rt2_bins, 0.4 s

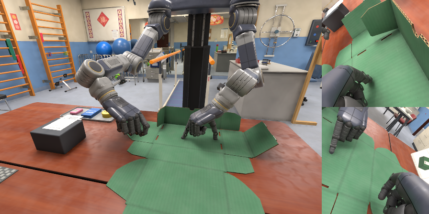R 617 -167 777, 2 10 -99, 25 96 11, 29, tips 16 17 107, 16 78 108, 6 43 74, -10 40 66, -21 39 60. L 500 43 727, 1 2 -100, -17 99 2, 71, tips 14 10 122, 15 -108 123, 6 -44 74, -10 -40 66, -22 -39 60. Base. Camera 1011 24 1052, -90 -22 -38, -24 97 -2

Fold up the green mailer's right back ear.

0 129 122 89 128 128 127 178 128 128 128 128 128 128 128 128 128 128 128 128 128 128 128 128 128 128 128 128 128 71 128 128 128 128 128 128 128 128 128 128 128 128 128 128 128 128 128 128
